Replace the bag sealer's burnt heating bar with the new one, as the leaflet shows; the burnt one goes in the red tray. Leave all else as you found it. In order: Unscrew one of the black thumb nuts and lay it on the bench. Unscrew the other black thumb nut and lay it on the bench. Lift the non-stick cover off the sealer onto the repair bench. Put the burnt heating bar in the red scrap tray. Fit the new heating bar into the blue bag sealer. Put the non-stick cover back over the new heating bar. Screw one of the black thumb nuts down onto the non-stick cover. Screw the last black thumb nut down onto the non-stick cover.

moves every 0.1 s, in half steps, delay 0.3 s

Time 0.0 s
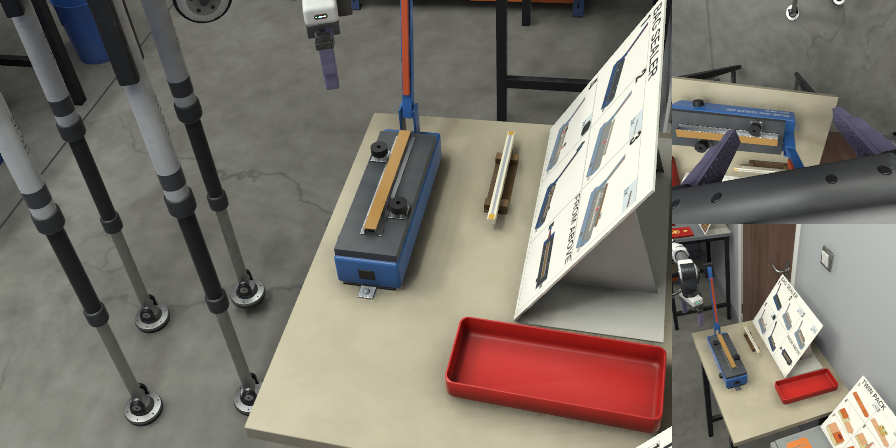C543 R471678533500600499493501600110e493642618

hold
B500499500
B498497501
B497494503
B495490505
B494487506
B492484507
B490481509
B489478510
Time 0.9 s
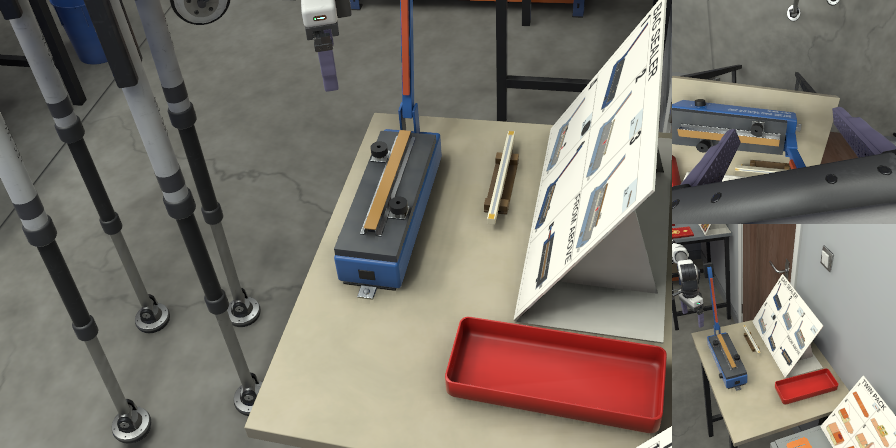C543 R470678531500600499492501600110e491642615

B488476511
B487473513
B486470514
B484468515
B483466516
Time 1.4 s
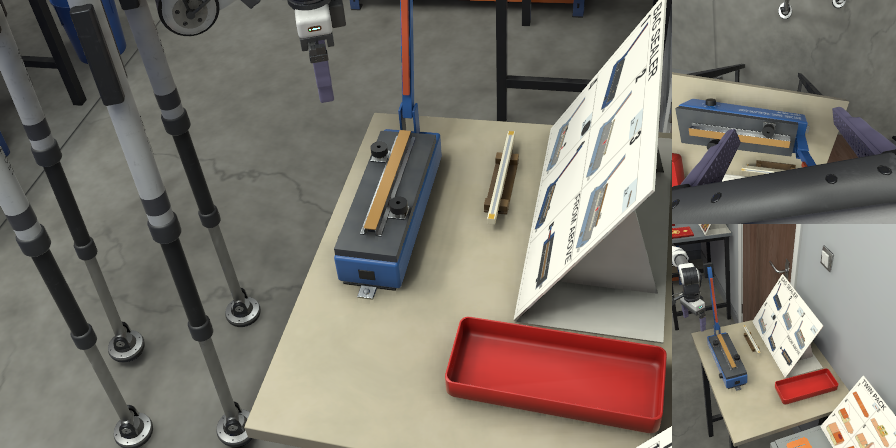C543 R468678522500600499488501599110e485642608

B482464517
B482462517
B481460518
B480458519
B479457520
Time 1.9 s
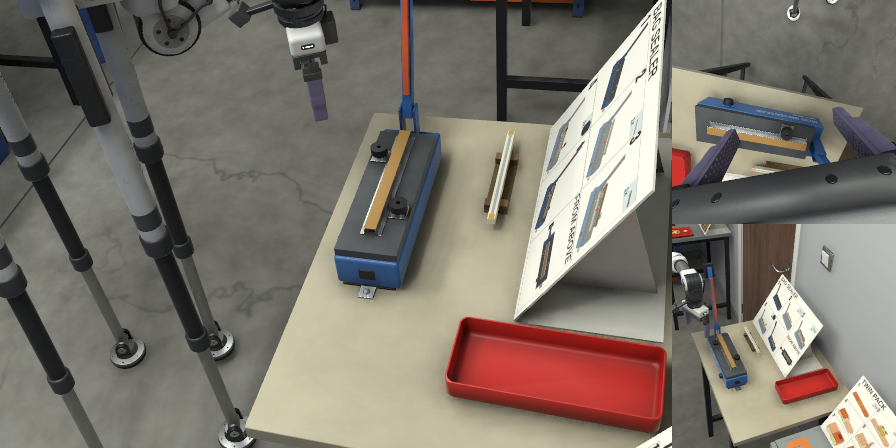C543 R465678511500600499482501598110e477642597

B479457520
B478456520
B478455521
B478454521
B478454521
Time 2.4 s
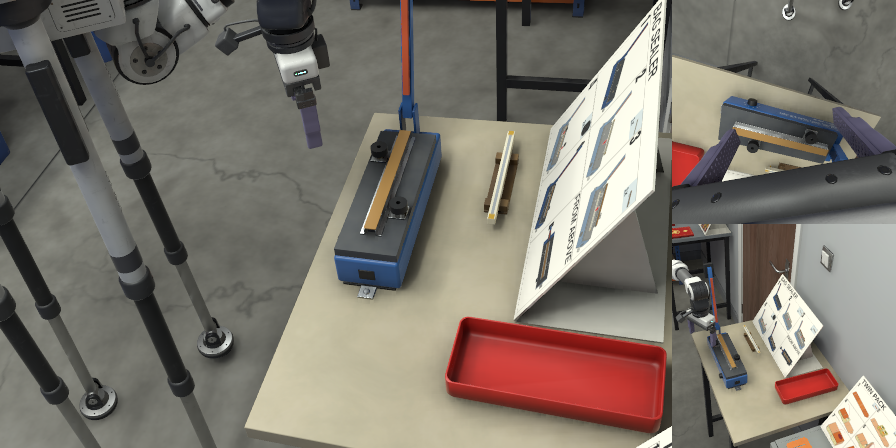C543 R462678496500600499475501597110e468642582

B478455521
B478455521
B479455520
B479456520
B479458520
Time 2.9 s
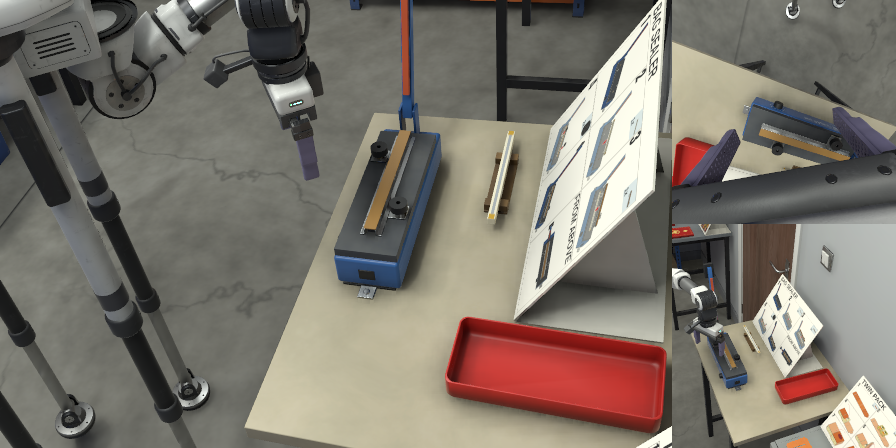C543 R460678478500600499467501594110e459642566

B480459519
B481460518
B481461518
B482463517
B483465516
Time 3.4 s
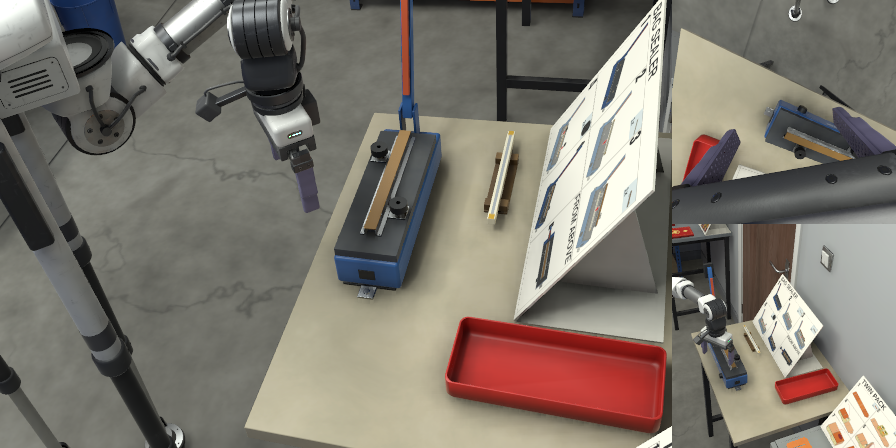C543 R460678464500600499460501592110e452642550

B484468515
B485470514
B487472513
B488475512
B489478510
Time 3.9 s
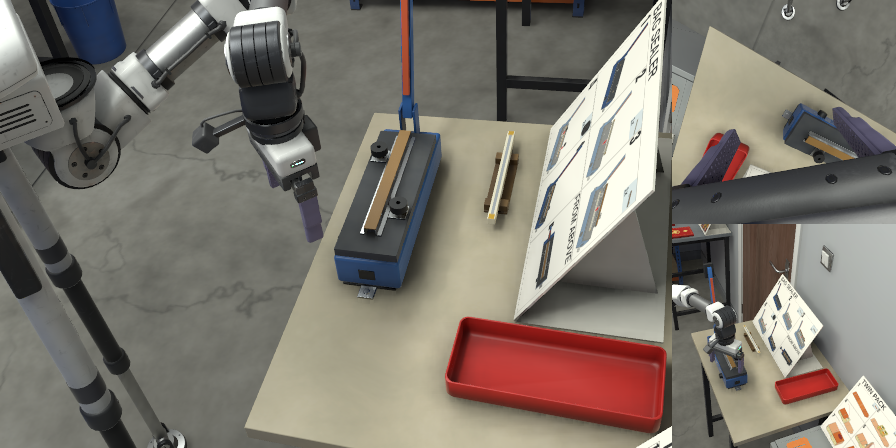C543 R461678451500600499455501589110e448642537

B490481509
B492484508
B493487506
B495490504
B497493503
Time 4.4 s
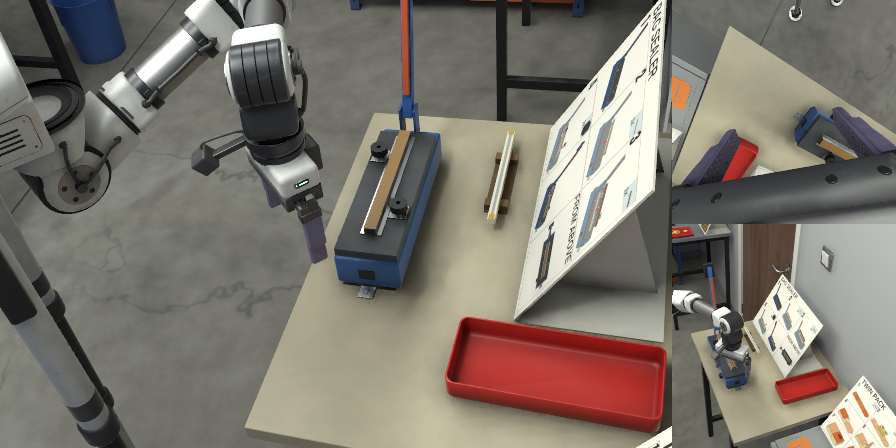C543 R461678442500600499451501587110e445642528

B498496502
hold
hold
hold
hold
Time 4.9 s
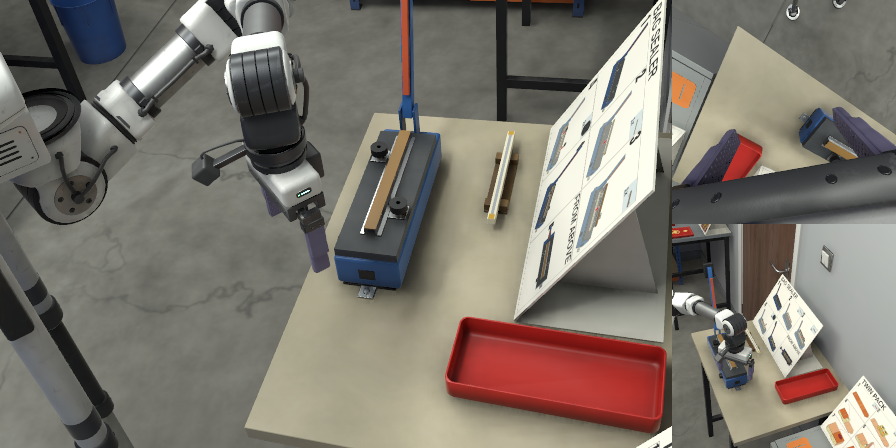C543 R462678440500600499450501587110e445642526

hold
R511506517500514500460
R526514535500528500460
R542524555500544500460e487530536
R552530569502556501500e473518548
R558534576502562501460e466510547
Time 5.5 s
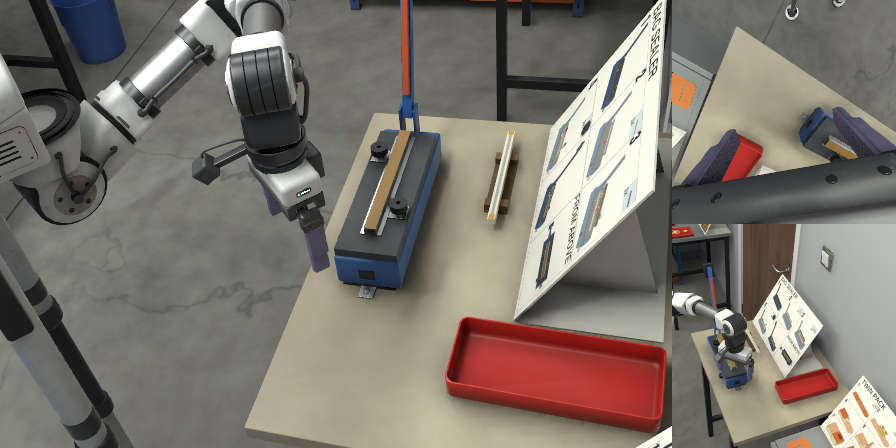C543 R464679443500600499459501591110e444645528

R559534578500566500460e469518544
R559534580500566500460e469514540
R559534580500566500471e475522534
R558532576501564498500
R553530567501558498500e486524523
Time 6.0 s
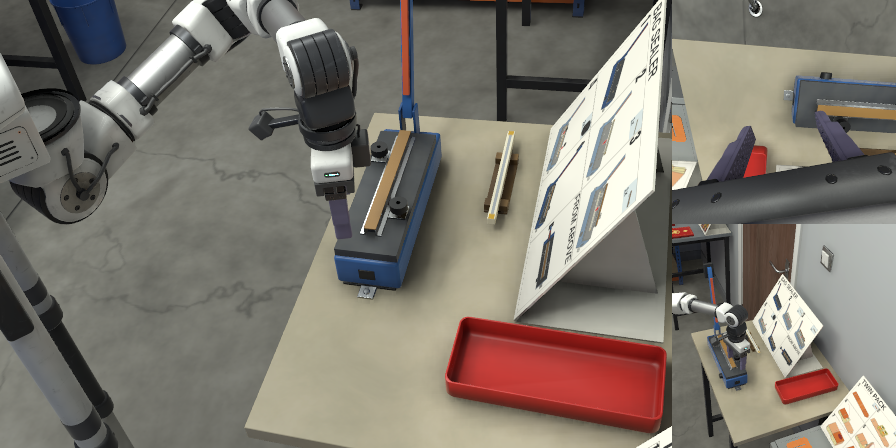C543 R478687462499600499510501599059e437650541

R539522552500544500500e485498514
R526512535500530500500e488494509
R513506517
R504504506501504498500
hold
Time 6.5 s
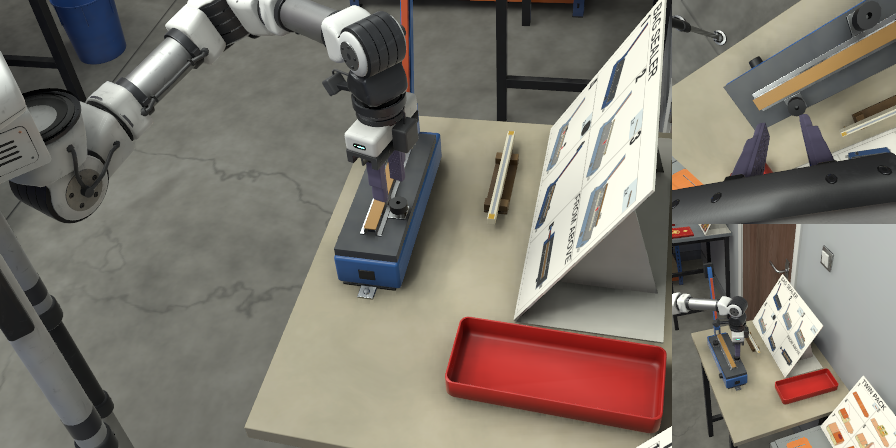C543 R491695479499600499557501582037e433654546

hold
R499516502
R501534504
R501540504
R499538502
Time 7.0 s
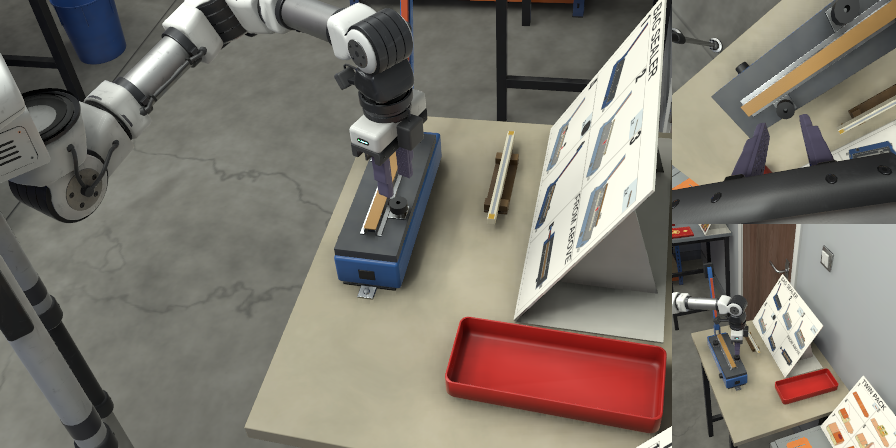C543 R492696481500600500560500580037e432655547

R498532499
R498524499500500500479
R500512500
hold
hold
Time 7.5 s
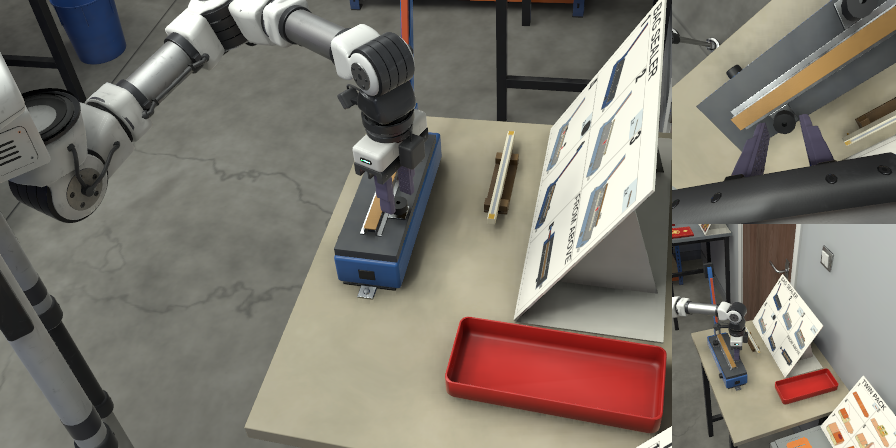C543 R492706481500600500560500580037e432660548

hold
hold
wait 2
R498498499500452500500
R498498499500402500500
R498498499500382500500
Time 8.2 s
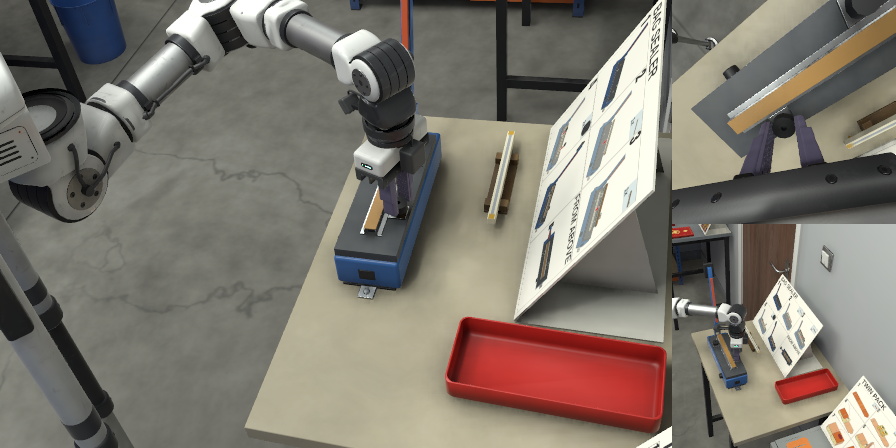C543 R492707482500600500560500580026e432660548

R498498499500380500500
R498498499500380500500
R498498499500382500500
R498498499500382500500
R498498499500380500500
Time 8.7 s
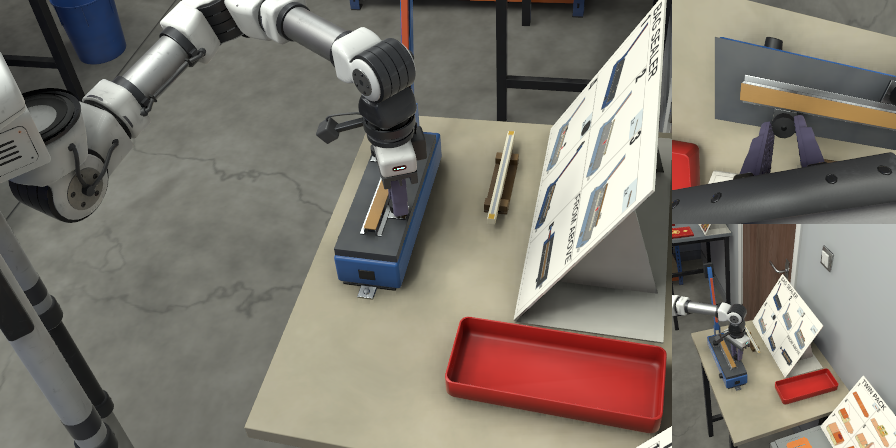C543 R492707482500600500453500588026e430654548

R498498499500380500500e496478494
R498498499500380500500e499494497
R498498499500380500500
R498498499500382500500e499502502
R498498499500382500500e502504501
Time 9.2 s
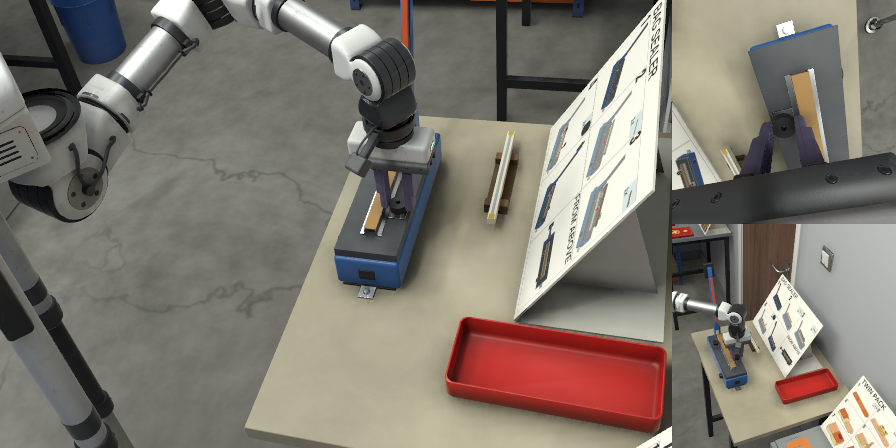C543 R492707482500600500400500508026e429648546

R500498500501382498500e499492497
R500498500501382498500e500502500
R500498500501382498500
R500498500501382498500e500500500
R500498500502382501500e502502501
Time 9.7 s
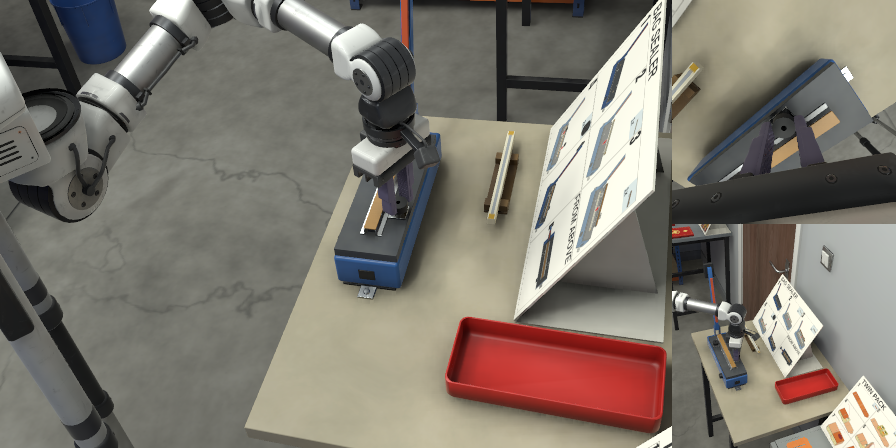C543 R492706482500600500449500414026e429648546

R500498500502382501500e503500499
R500498500503382499500e503502499
R500498500503382499500
R500498500503382499500e503502499
R500498500502382501500
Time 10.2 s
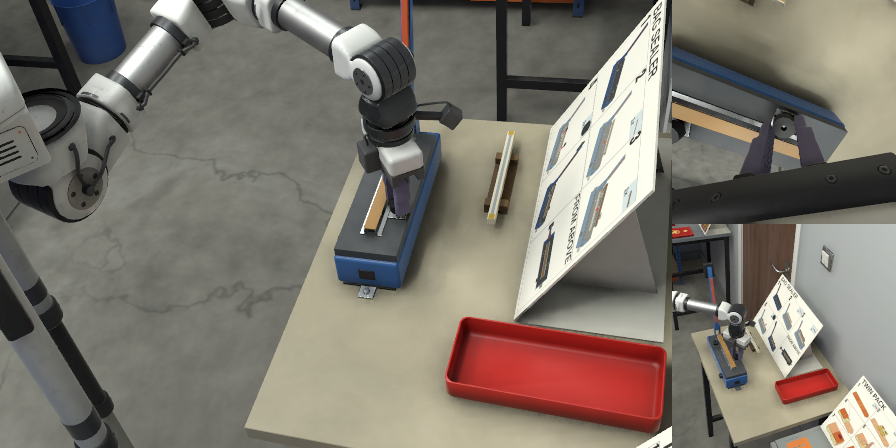C543 R492706482500600500563500423026e429648546

R500498500500382500500e495482496
R500498500500382500500
R500498500500390500510
R500498500502430501500
hold
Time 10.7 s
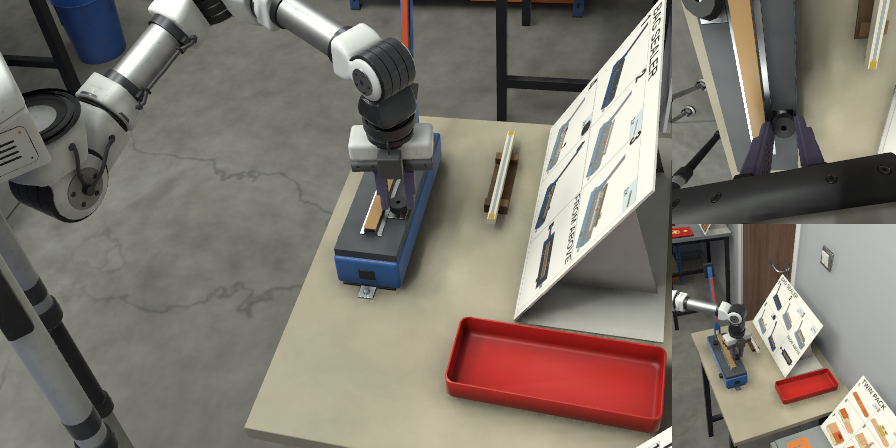C543 R492706482500600500598500522026e428644545

R498498499500496500500
hold
R499500502
hold
hold
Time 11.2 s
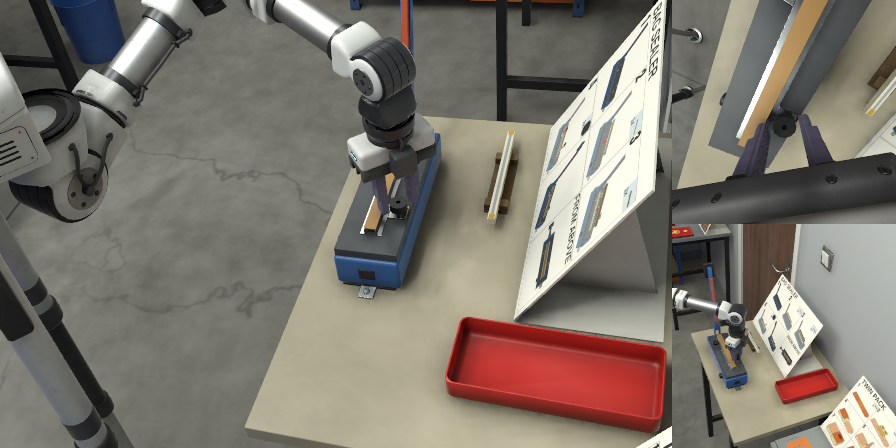C543 R492706482500600500591500542036e427640544

hold
R501500498500550500500
R501500498500600500500
R500500500500616500500e511542512
R500500500500618500500
R500502500500618500500
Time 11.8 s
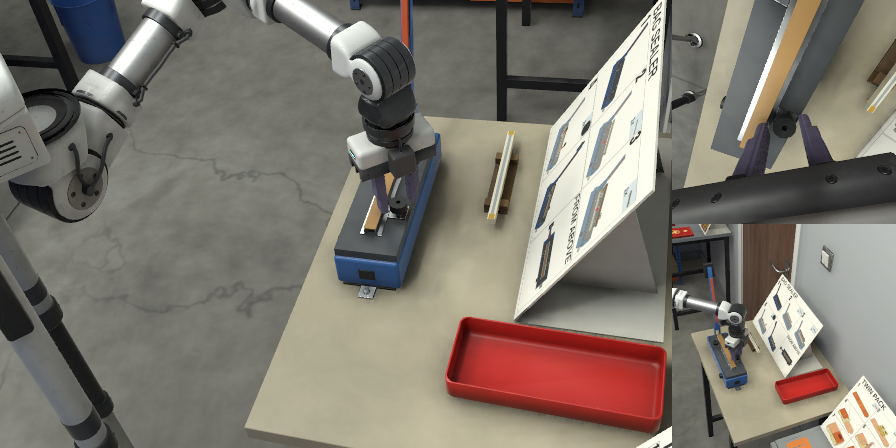C543 R492706481500600500600500506036e428644545

R500502500499618502500
R500500500499618502500
R500500500500618500500
R500500500500618500500
R500500500500618500500
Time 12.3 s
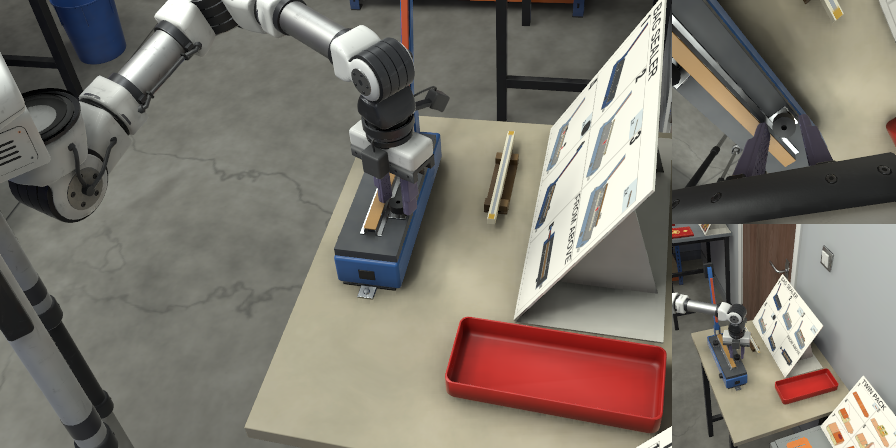C543 R492706481500600500559500419036e430653547

R502500501500618500500
R500500500499618502500e508530501
R500500500499618502500
R500502500500618500500e504514499
R500500500500618500500e498490499
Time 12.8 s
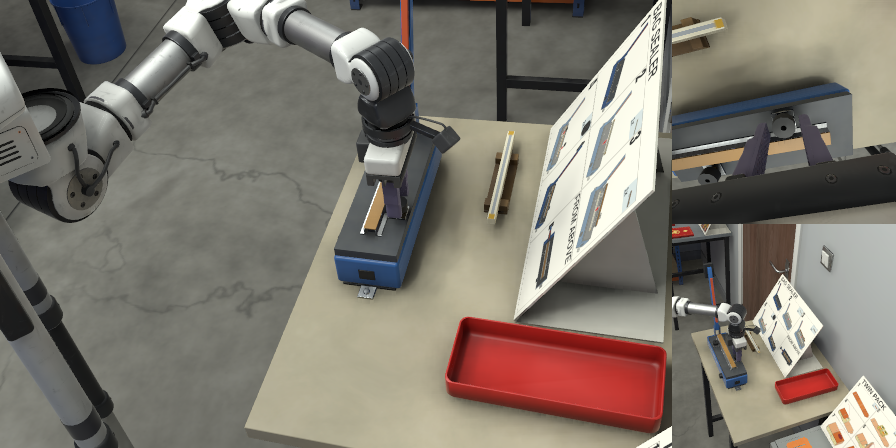C543 R492706482500600500444500417036e432660548

R500500500500618500500
R500500500499618502500
R500500500499610502484
R500500500500570500500e500500500
R500500500500516500500e494476500
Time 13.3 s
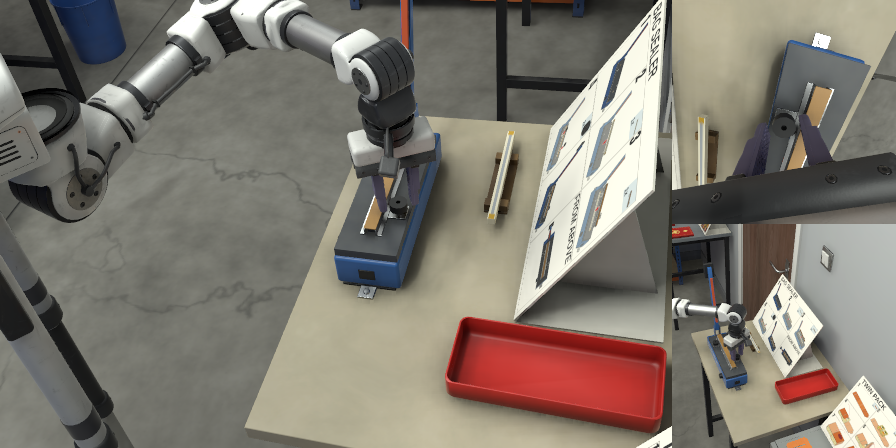C543 R492706482500600500400500502036e433663548

R500500500500454500500e490460499
R500500500500406500500
R500500500500386500500
R500500500500382500500
R500500500501382498492e494480498
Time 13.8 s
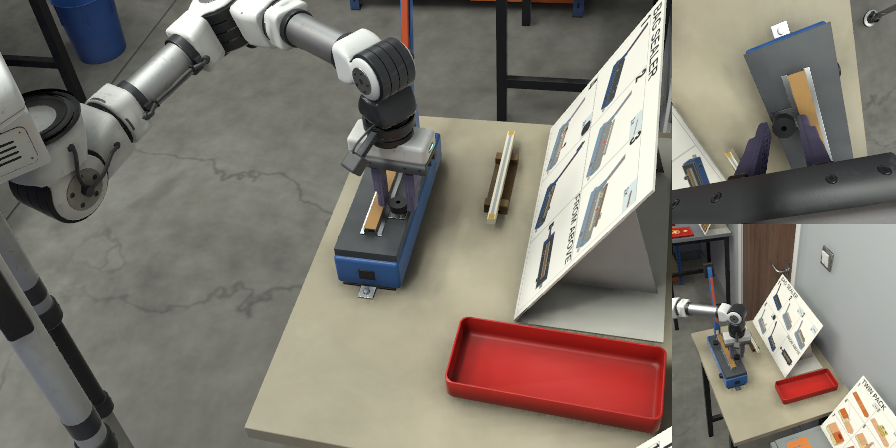C543 R492706482500600500400500508026e431657548

R500500500501382498500
R500500500501382498500e494480498
R500500500503382499500
R500500500502382501500
R500500500502382501500e496478494
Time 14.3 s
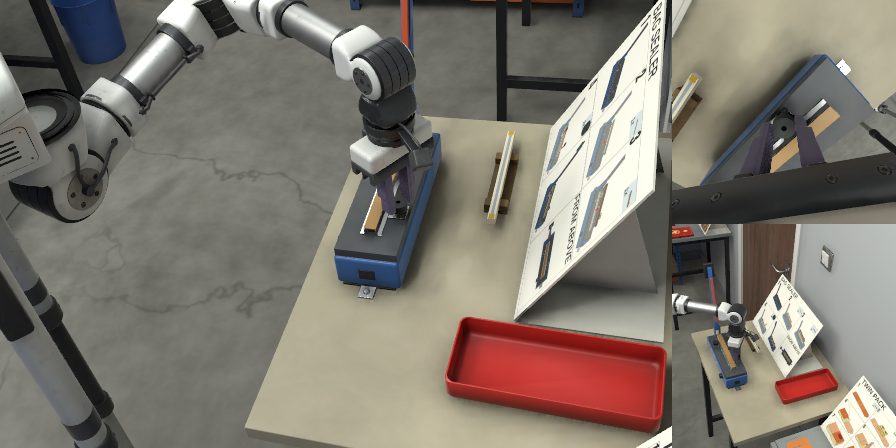C543 R492706482500600499439500421026e430651547

R500500500503382499500e497488497
R498500499503382499500e502506501
R498500499503382499500
R498500499500382500500e502506501
R498500499500382500500e504508499
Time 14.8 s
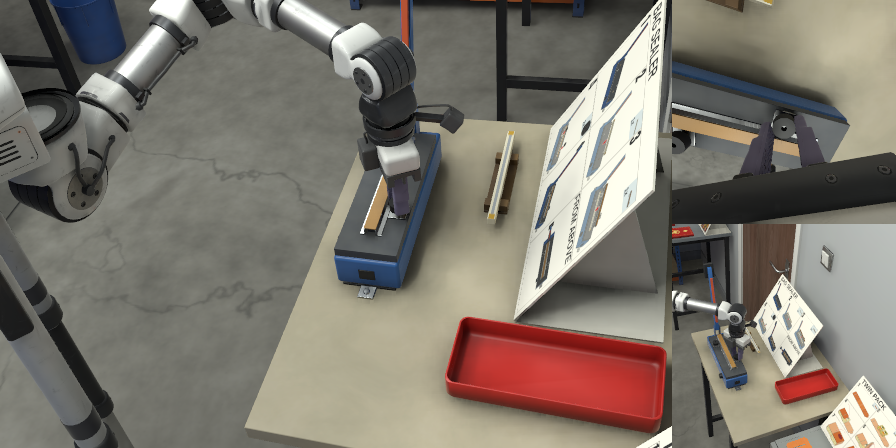C543 R492706482500600500554500416026e429647546

R500500500500382500500
R500500500500382500500
R500500500500390500510
R500500500500430500509
hold
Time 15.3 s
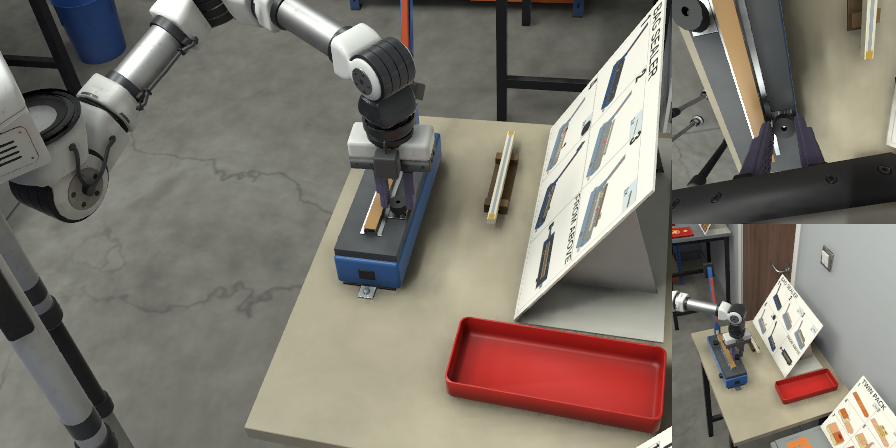C543 R492706482500600500600500500026e428644545

R500500500500496500500
hold
hold
hold
hold
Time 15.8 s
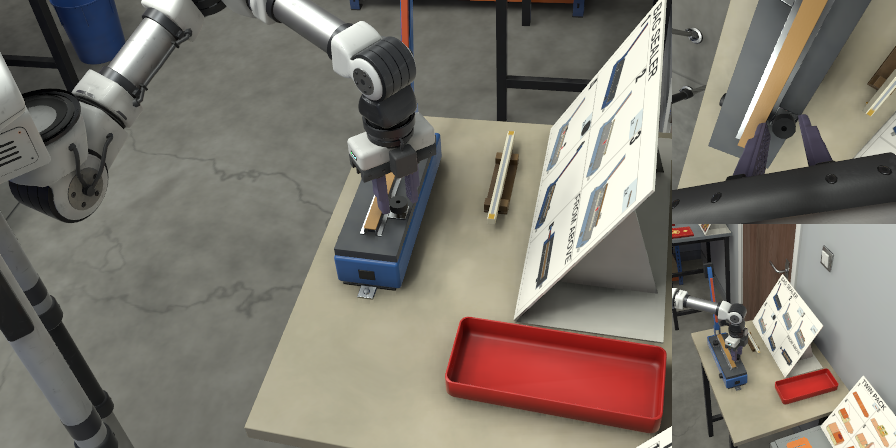C543 R492706482500600500591500541035e427641544

R500500500500550500500
R500500500500600500500e511536510
R500502500500616500500
R500502500500618500500
R500500500500618500500
R501500498500618500500
R500500500500618500500
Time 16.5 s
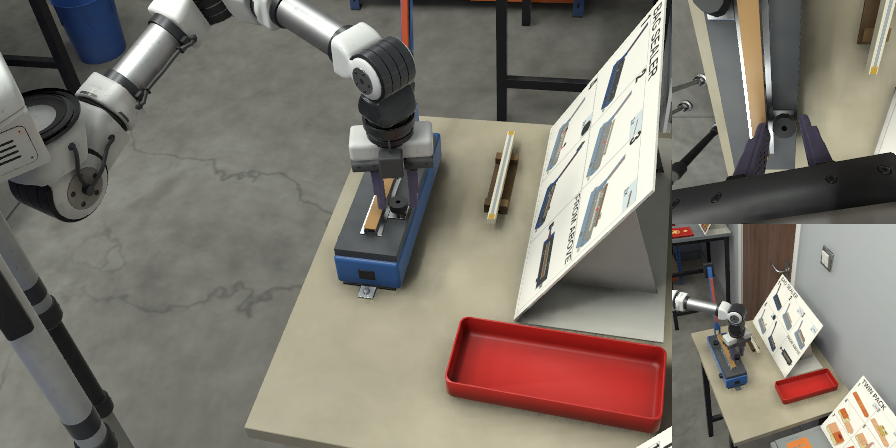C543 R492706482500600500596500473035e429648547

R500500500500618500500e507532505
R500500500500618500500
R500500500499618502500
R500500500499618502500
R500500500500618500500
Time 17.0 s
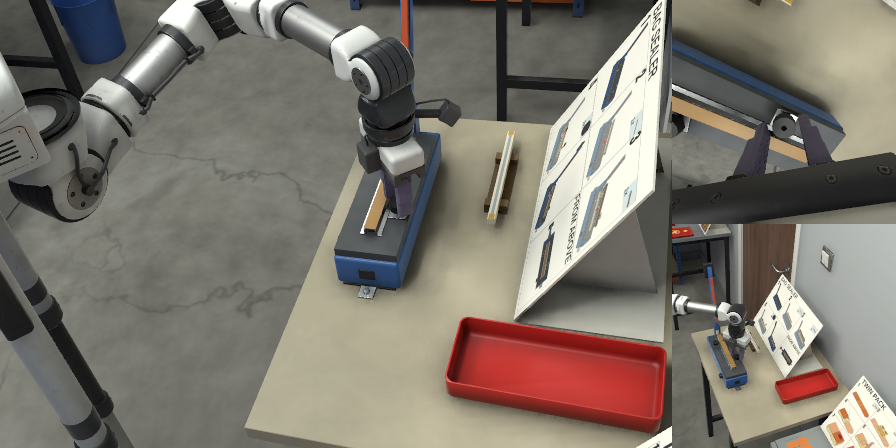C543 R492706482501600500507500400035e431656548

R500500500500618500500
R500500500500618500500
R501502498500618500500e501494498
R500502500500618500500
R500500500500618500500
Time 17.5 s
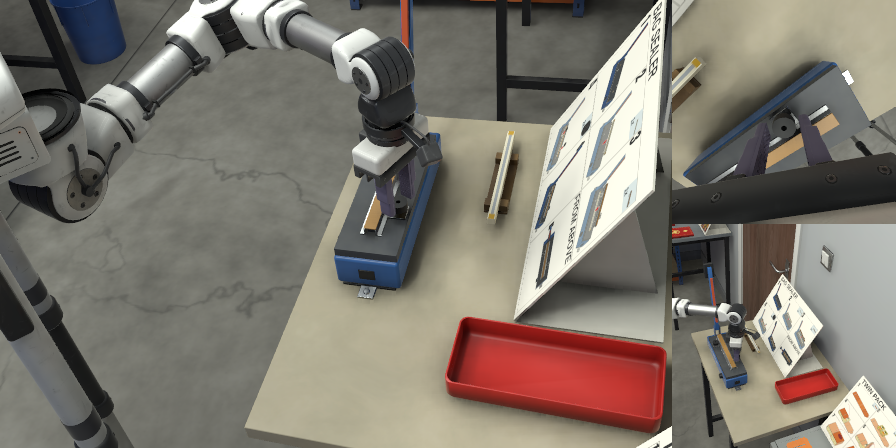C543 R492706482500600500414500449035e433662548

R500500500499610502485e503506499
R500500500499568502500
R500500500500516500500
R500500500500454500500
R500500500501406498500
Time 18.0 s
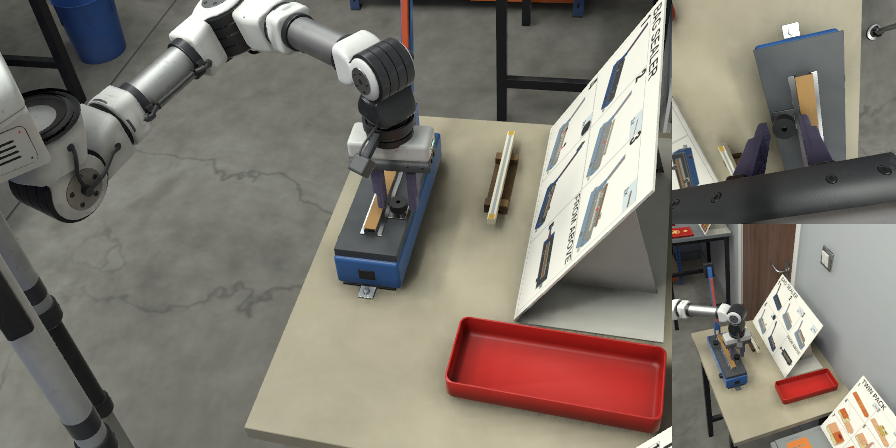C543 R492706482500600500409500541034e433662548

R500500500501386498500
R500500500500382500492
R500500500500382500500
R500500500500382500500
R500500500500382500500
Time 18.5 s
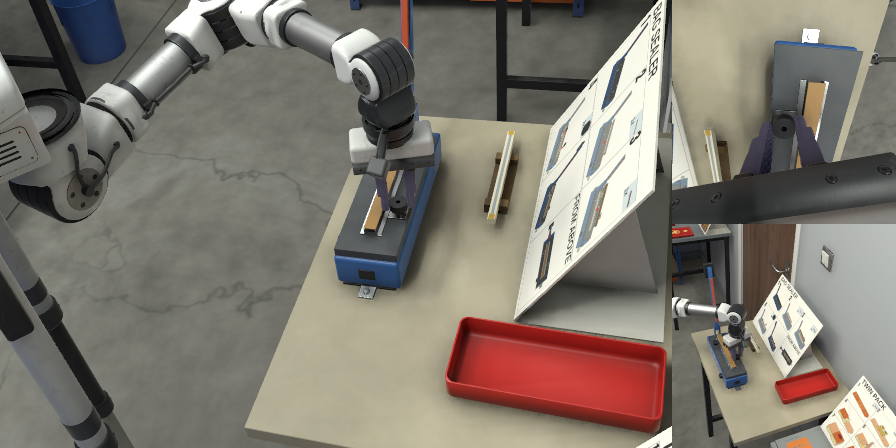C543 R492706482500600500406500465026e431657548

R500500500500382500500
R500500500502382501500
R500500500502382501500
R498500499501382498500e498494499
R498500499501382498500
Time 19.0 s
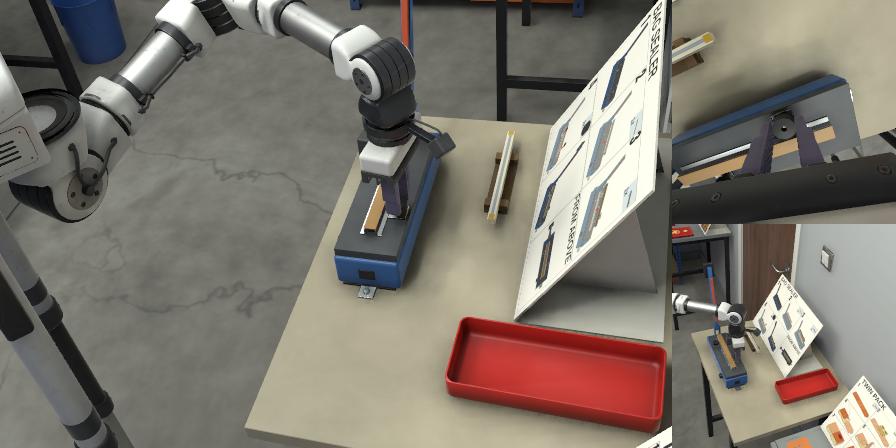C543 R492706482500600500479500402026e429649546

R498500499500382500500e501498498
R498500499500382500500e504508499
R500500500500382500500e503500497
R500500500500382500500e504506499
R500500500500382500500e501498498
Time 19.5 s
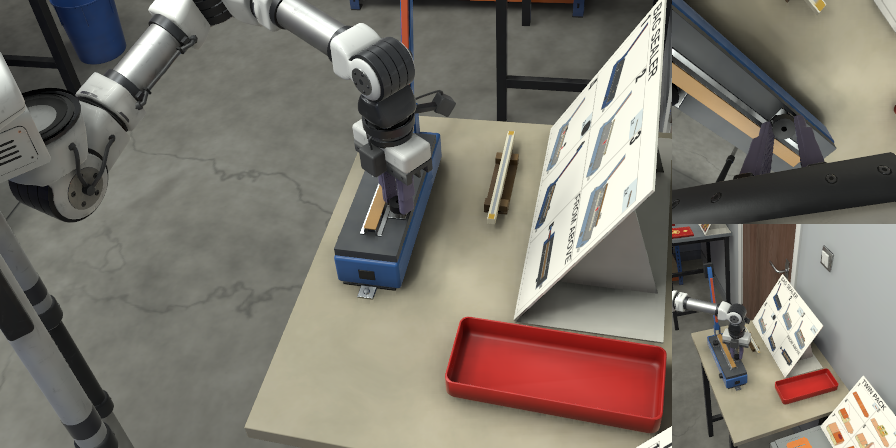C543 R492706482501600500579500438026e429647546

R500500500500390500510
R500500500500430500500
hold
R500500500500496500500
hold
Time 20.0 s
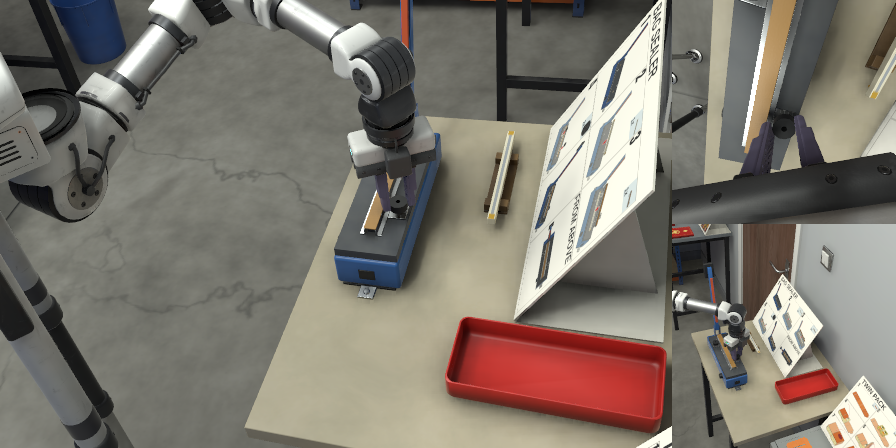C543 R492706482500600500592500540033e428644546

hold
hold
hold
R500500500500550500500e507520505
R500500500500600500500
R500500500500616500500
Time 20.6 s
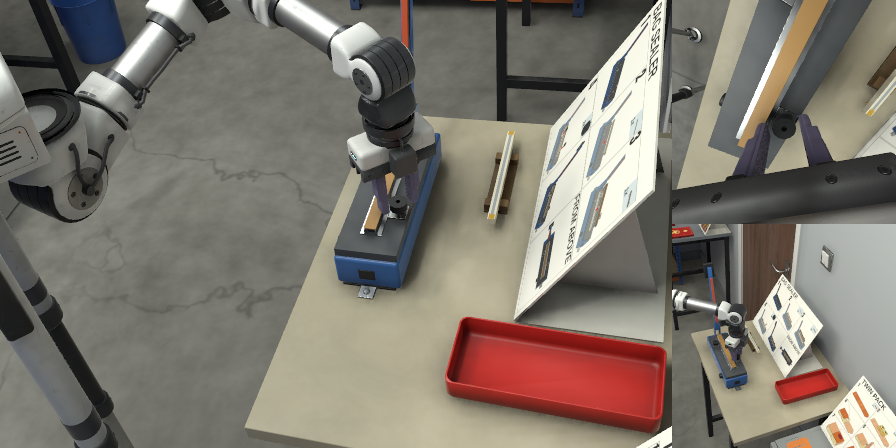C543 R492706482500600500593500537036e428644545

R501500498500618500500
R500500500500618500500e509536505
R500500500500618500500
R500502500500618500500
R500500500500618500500
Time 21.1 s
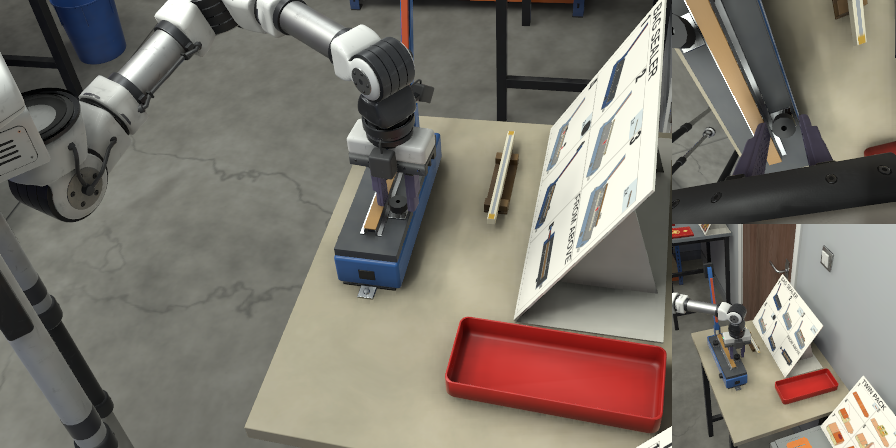C543 R492706482500600500582500443036e430653547

R500500500500618500500
R500500500502618501500
R500500500500618500500
R500500500499618502500
R500502500499618502500e500498500
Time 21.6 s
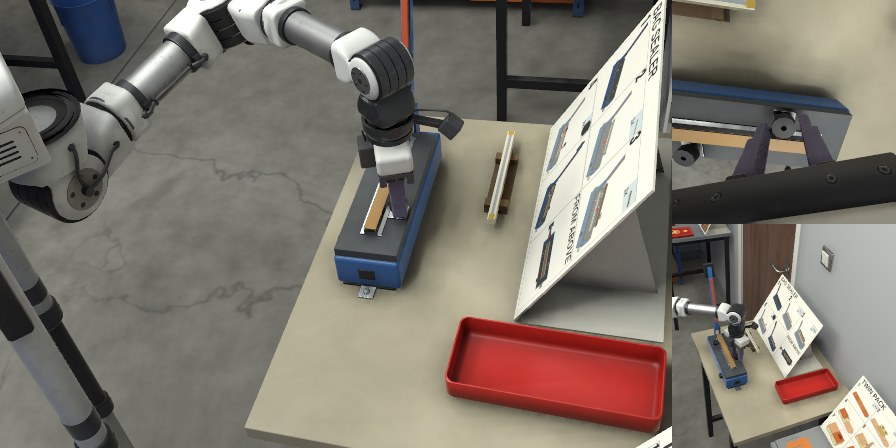C543 R492706482501600500474500403036e432660548

R501502498500618500500
R500498500500618500500
R500500500499618502500e503506499
R502500501500618500500e496486501
R500500500500610500484
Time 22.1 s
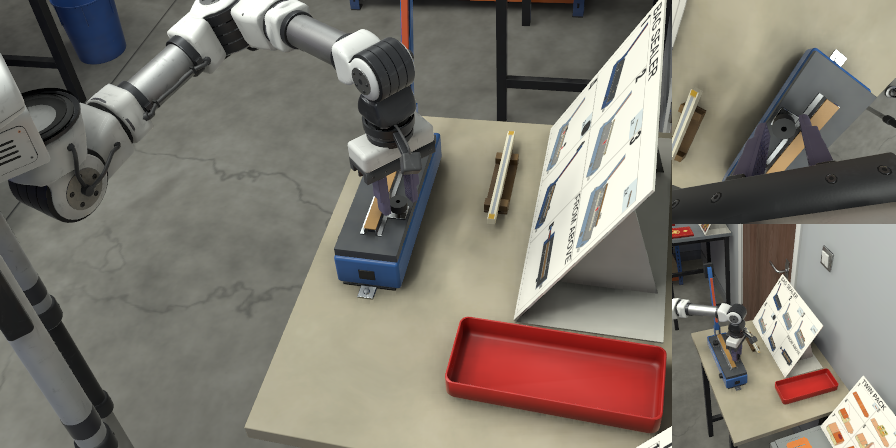C543 R492706482500600500405500470036e433662548

R500500500500570500500
R500502500500516500500
R500500500500454500500
R500498500500406500500
R500498500500386500500
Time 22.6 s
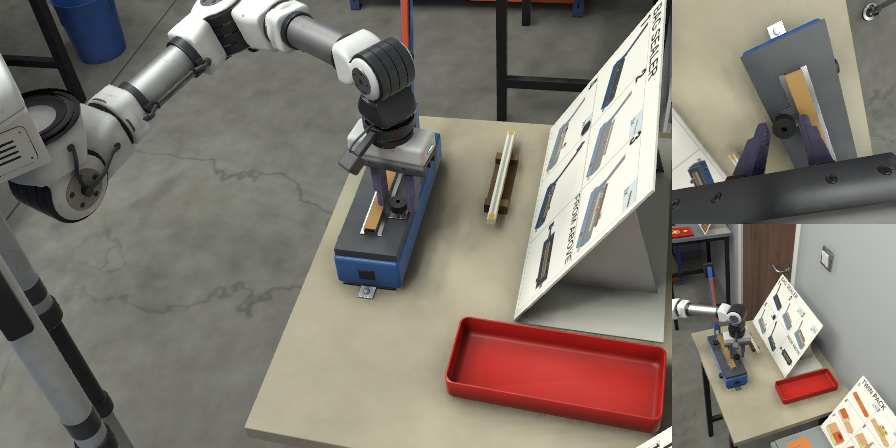C543 R492707482500600500407500537027e432662548

R500498500500382500500
R500498500500382500492
R500498500501382498500
R500498500501382498500
R500500500500382500500
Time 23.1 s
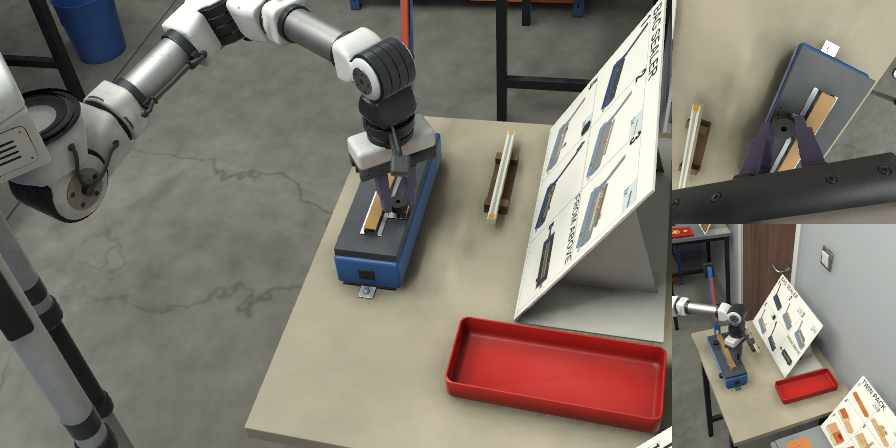C543 R492706482500600500423500436026e431655548

R500500500502382501500
R500500500503382499500
R500500500501382498500e498496499
R500500500503382499500e502504501
R500498500500382500500e504508499
